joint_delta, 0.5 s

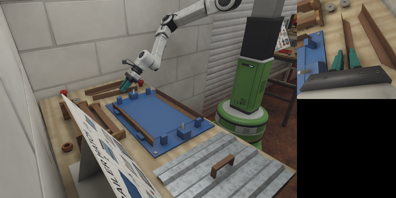R joints 73 73 -129 96 6 -35 -91, 891 -222 31, 70 -9 -71, -13 -99 0, 22. Torso joints 523. Base. Camera 1297 694 493, -47 -74 -48, -83 55 -4

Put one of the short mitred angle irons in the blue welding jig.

R499500500499500500500478 B500500500
